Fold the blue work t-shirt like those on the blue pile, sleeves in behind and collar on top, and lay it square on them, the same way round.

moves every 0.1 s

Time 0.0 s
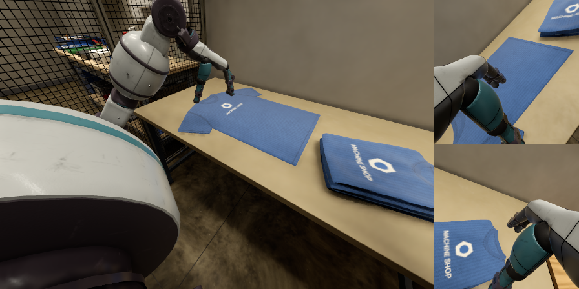C540 R637528307500600500588500547119t521487652i530630654m506630655e620549209 L496553383500600500412500452119t521513652i530370654m506370654e395579361 E561542

hold
E491499
E467496
E433491
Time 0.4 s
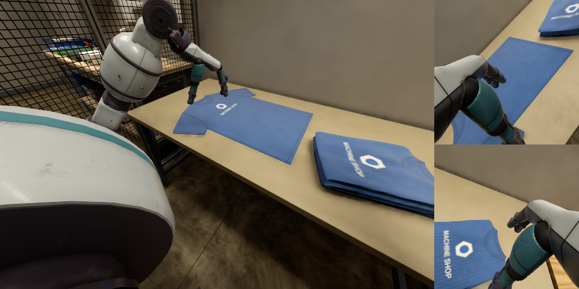C540 R631528316500600500585500553119t521487652i530630654m506630655e621549217 L486553382500600500416500446119t521513652i530370654m506370654e387579354 E557541

E399487
E375484
E365483
E372483
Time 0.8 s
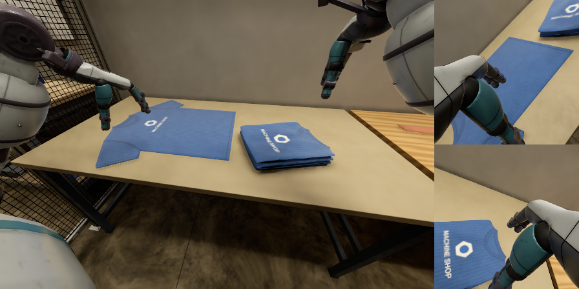C536 R572529370500600500548500588119t521487652i530630654m506630655e612550278 L414554357500600500452500412119t521513652i530370654m506370654e340580284 E528537

E394486
E430491
hold
hold
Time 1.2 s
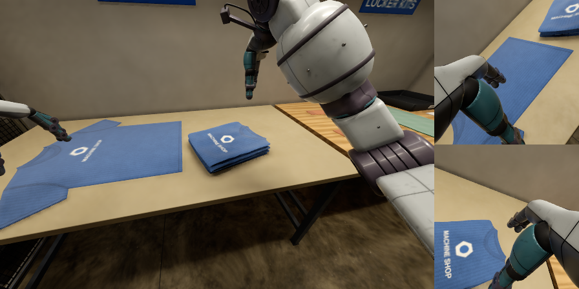C534 R528530385500600500521500598119t521487652i530630654m506630655e593551308 L380555326500600500480500402119t521513652i530370654m506370654e331581235 E511535

hold
hold
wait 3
R500497500 L500498500
R500491499e499492499 L500492500e501494501
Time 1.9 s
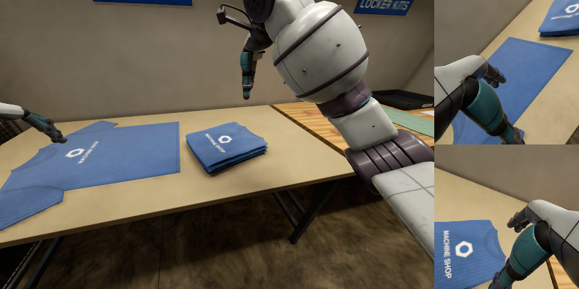C534 R526530385500600500519500598119t521487652i530630654m506630655e591551310 L379555324500600500482500402119t521513652i530370654m506370654e331581233 E510535

R500484499e498485498 L500485499e501488501
R500478499501500500500e497480497 L500479499e501482501
R500475499e496479498 L500475499e499478502
R499471500e494476499 L500472500501500500500e498475503
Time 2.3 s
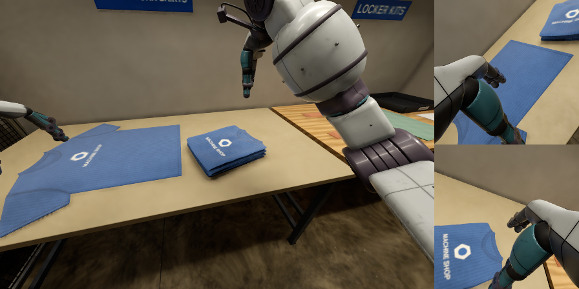C534 R526529387500600501519499598119t521487652i530630654m506630655e590551311 L379554326500600500482500402119t521513652i530370654m506370654e331581236 E510535

R499477500e495480499 L500477500e499479501
R500480500e496482498 L499480500e500481501
R501480500e497482498 L500480500e500480501
R501479500e497481498 L500479500e500480501
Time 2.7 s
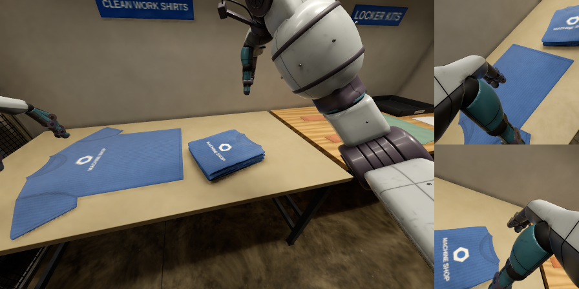C534 R526527389500600501519499598119t521487652i530630654m506630655e589550312 L379553328500600501482501402119t521513652i530370654m506370654e331581238 E510535

R500480500e497481498 L500479500e500480501
R499479500e496481498 L500479500e500480501
R499479500e496481498 L500479500e500479501
R500479500e496481498 L500480500e500480501
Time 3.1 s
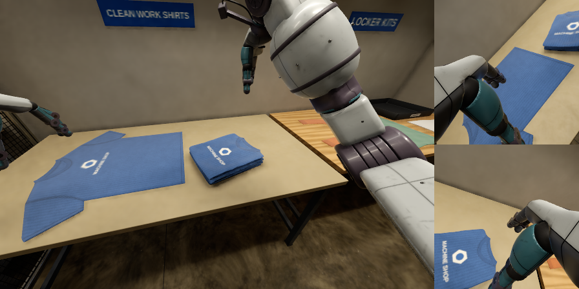C534 R527527391500600501519500598119t521487652i530630654m506630655e588551314 L380553330500600501482501402119t521513652i530370654m506370654e332581240 E510535

R500481500e497482498 L500481500e500481501
R500482500e496484498 L500482500e500482501
R500482500e496485498 L500482501e501482501
R500482501e495484497 L500481501e501481501
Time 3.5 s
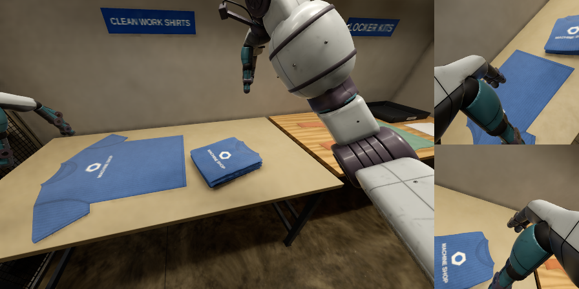C534 R527527393500600501519499598119t521487652i530630654m506630655e586552315 L380553332500600501482501402119t521513652i530370654m506370654e332582243 E510535

R500485501e496485496 L500483500e502482499
R500490501e497488495 L500489500499500500500e503487498
R501498501e498496497
R500502501499500500500
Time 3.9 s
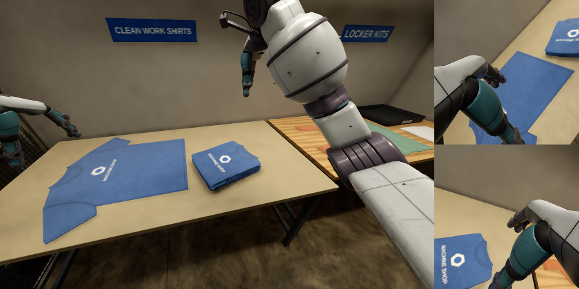C534 R528532396500600501519499598119t521487652i530630654m506630655e585556316 L380557335500600500482500402119t521513652i530370654m506370654e333585245 E510535

hold
hold
R500497499
Rt500501500i500499500m500499500 Lt500499500i500501500m500501500
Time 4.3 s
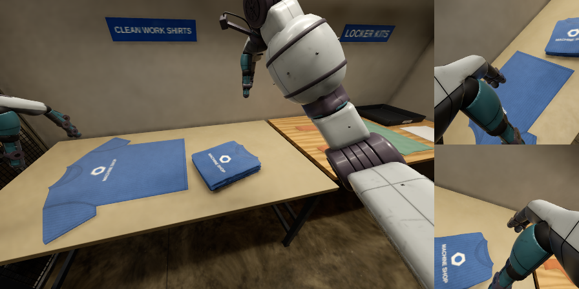C534 R528532396500600499519501598119t521487652i530630654m506630655e585556316 L380557335500600500482500402119t521513652i530370654m506370654e333585245 E510535

R502500500t500504501i500496501m500495500e505498499 L502500502t500496501i500504501m500504500
R503503501t500507501i500493501m500492500e509497497 L503502505t500493501i500507501m500508500e496491496
R507506502t500509501i500491501m500490500e516495495 L507504510t500491501i500509501m500510500e492483493
R511508502t500510500i500490500m500490500e521494493 L510505515t500490500i500510500m500511500e492480496
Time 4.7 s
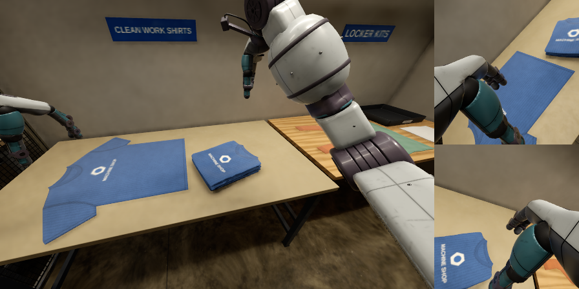C534 R529533396500600500519500598107t522494653i530621655m506622654e589555315 L382557337500600500482500402108t522506653i530379655m506378654e332581243 E510535

R515513503t500511500i500490500m500490500e526496490 L515508521t500489500i500510500m500511500
R519516505t500511500i500490500m500489500e528496488 L519509527t500489500i500510500m500511500
R523521507t500511500i500490500m500489500e532498485 L524513534t500489500i500510500m500510500
R527524508t500511500i500490500m500489500e528506485 L527515540t500489500i500510500m500510500
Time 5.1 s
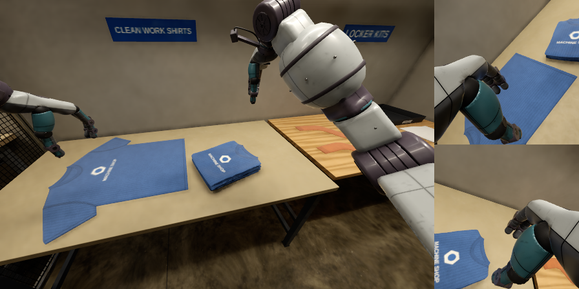C534 R536540398500600500519500598080t522508653i530608655m506608654e600553310 L390562348500600499482499402080t522492653i530392655m506392654e329570246 E510535

R528525507t500502500i500501500m500499500e523513486 L528515541t500498500i500499500m500501500
R527524507t500511500i500494500m500497500 L528514539t500489500i500505500m500504500
R525523507t500501500i500498500m500497500 L526514537t500499500i500502500
R524521506t500503500m500495500 L524513535t500497500m500505500
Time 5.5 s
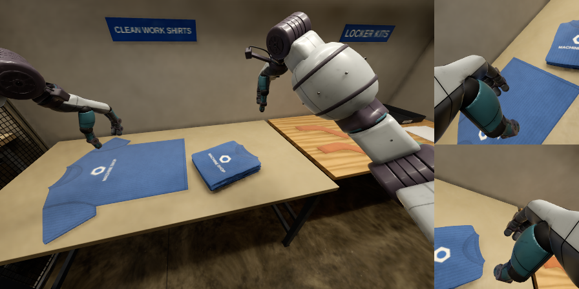C534 R548550401500600500519500598065t522517653i530602655m506603655e608558305 L401568364499600498481498402065t522483653i530398655m506398655e326541252 E510535

R523521505t500501500i500499500m500499500 L523512534m500501500
R524522506501500500500t501513499i500492499m500497499 L525513536502499499500t500488499i500507499m500503499
R525523507t500501500i500499500m500499500 L527514538t500499500i500501500m500501500e526437535
R528526508t500497500i500500499m500499500 L529516541t500497500i500502500m500503500e531450542
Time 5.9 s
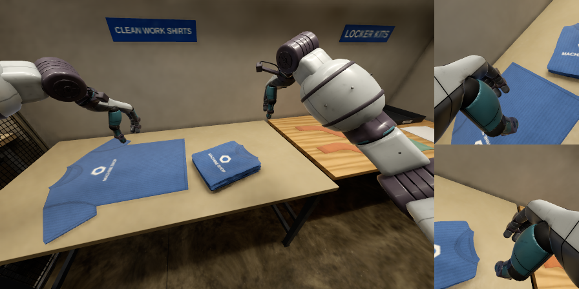C534 R558559403500600500519500598055t522523653i530597655m506599654e614564300 L411574379499600499482499402056t522478653i530402654m506401654e334508265 E510535

R529527509i500502500 L530517544t500506500i500499500m500500501e535460547
R530528508 L532517546e538468549
R530528508 L533518546t500503500m500499500
R530528508 L533518545
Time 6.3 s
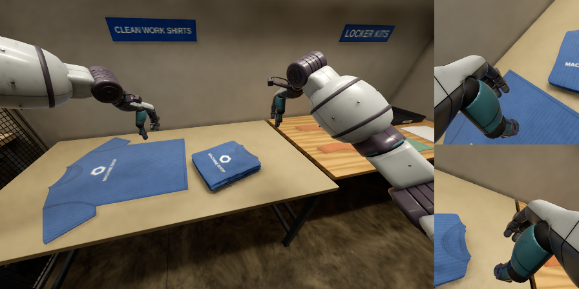C534 R570571407500600500519500598062t522517653i530599654m506600654e619570294 L424581397499600499482498402062t522483653i530401655m506401655e351493285 E510535

R530527508 L533517546
R530528507e507517487 L532517546
R531528508e507516488 L532517546
R530528508e508512488 L532517545
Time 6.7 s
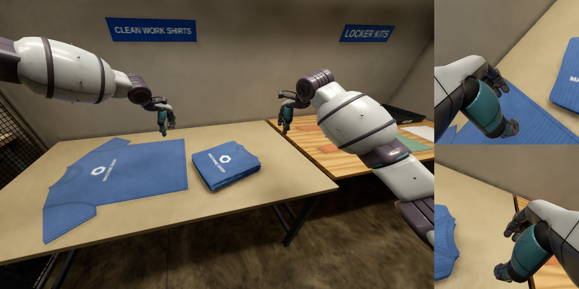C534 R583583410500600500519500598062t522517653i530599654m506600654e622576289 L437589416500600499482499402062t521483653i530401655m506401654e369491305 E510535

R529527508 L531518543
R527523507 L529515541e530522533
R524522506 L525513536e522529528
R519518505 L519512529e516529522
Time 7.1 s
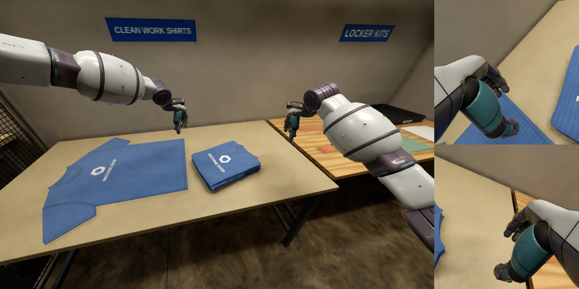C534 R595594413500600500519500598062t522517653i530599654m506600654e625579285 L449596433499600499482499402062t521483653i530401655m506401654e383499319 E510535

R514513504 L516508523e514521516
R511510502501499500500 L511506517e510517512
R507506501 L507503512e506510506
R504504500 L504503506e502508503
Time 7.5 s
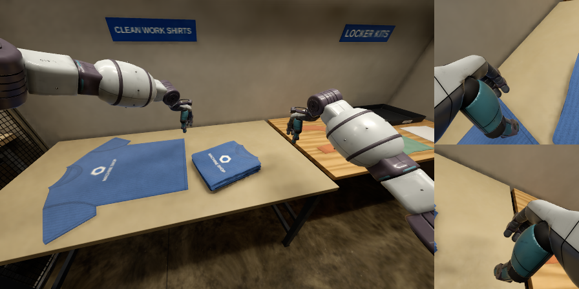C534 R600598414500600500518500598062t522517653i530599654m506600654e626581284 L454599440500600499482499402062t521483653i530401655m506401654e389507325 E510535

Le499504500
hold
hold
hold
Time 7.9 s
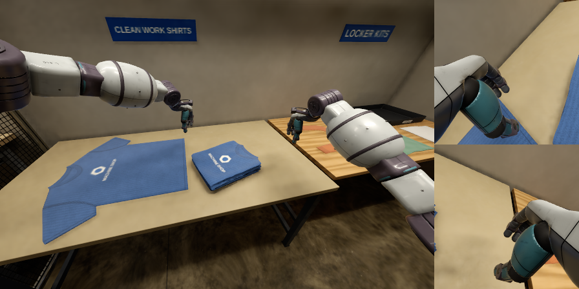C534 R600598414500600501518499598062t522517653i530599654m506600654e626581283 L455599441500600500482500402062t521483653i530401655m506401654e389508325 E510535

B501501502
B503505507
B506511515
B509518523
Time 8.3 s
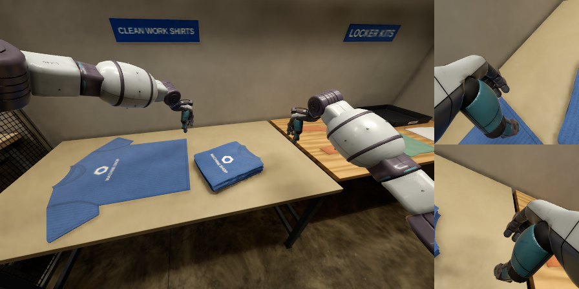C534 R600598414499600501518499598062t522517653i530599654m506600654e625581284 L455598441499600500482500402062t522483653i530401655m506401654e387508326 E510535

R496500502 B511524531
L496502502 B514529538
B516533543
B517535547
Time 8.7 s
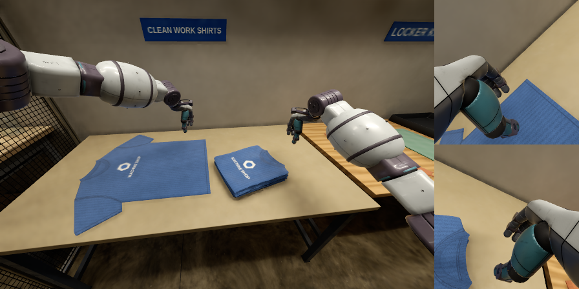C534 R600598414500600501518499598062t522517653i530599654m506600654e623581287 L455599441499600500482500402062t521483653i530401655m506401654e385508325 E510535

B517536548
B517537549
B517536548
B516534545
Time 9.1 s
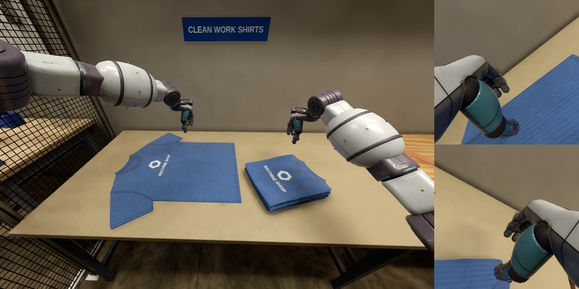C534 R600598414500600500518500598062t522517653i530599654m506600654e626581283 L455599441500600500482500402062t521483653i530401655m506401654e389508325 E510535

B515530541
B513526535
B511521528
B508515520
